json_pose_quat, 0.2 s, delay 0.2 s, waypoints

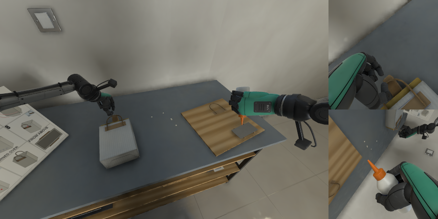R 524 -283 224, 90 -10 -43, 1 98 -20, 4, tips 16 33 123, 21 54 124, 4 49 123, -12 51 121, -27 63 109. L 605 257 90, -16 -18 -97, -97 -15 19, 7, tips 17 -31 106, 18 -63 107, 7 -43 74, -10 -41 66, -21 -39 59. Base. Head 0 34. Camera 155 0 527, 74 0 -68, 0 -100 0
{"right": {"position": [0.524, -0.283, 0.224], "rotation": [0.528, -0.050, 0.843, -0.088], "gripper": 0.004, "thumb": [0.016, 0.033, 0.123], "index": [0.021, 0.054, 0.124], "middle": [0.004, 0.049, 0.123], "ring": [-0.012, 0.051, 0.121], "little": [-0.027, 0.063, 0.109]}, "left": {"position": [0.605, 0.257, 0.090], "rotation": [0.123, 0.759, -0.640, -0.004], "gripper": 0.007, "thumb": [0.017, -0.031, 0.106], "index": [0.018, -0.063, 0.107], "middle": [0.007, -0.043, 0.074], "ring": [-0.010, -0.041, 0.066], "little": [-0.021, -0.039, 0.059]}, "base": [0.000, 0.000, 0.000], "head": [-0.002, 0.593]}

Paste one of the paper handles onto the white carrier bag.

{"right": {"position": [0.524, -0.283, 0.225], "gripper": 0.000, "thumb": [0.017, 0.046, 0.119], "index": [0.021, 0.048, 0.122], "middle": [0.004, 0.050, 0.123], "ring": [-0.013, 0.050, 0.121], "little": [-0.027, 0.061, 0.108]}, "left": {"position": [0.586, 0.251, 0.090], "rotation": [0.121, 0.759, -0.640, -0.003], "gripper": 0.002, "thumb": [0.017, -0.035, 0.106], "index": [0.018, -0.060, 0.107], "ring": [-0.010, -0.041, 0.065]}}
